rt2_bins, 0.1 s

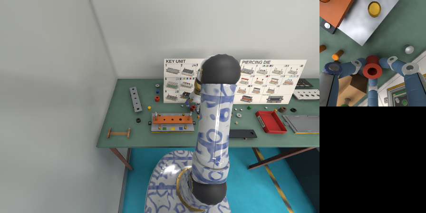R 516 -77 32, -1 0 -100, 99 17 -1, 26, tips 0 -21 146, 18 11 146, -17 11 146. Base. Camera 15 151 687, 61 0 -79, 0 -100 0

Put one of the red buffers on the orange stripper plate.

0 127 128 139 128 128 128 234 128 128 128 128 128 128 128 128 128 128 128 128
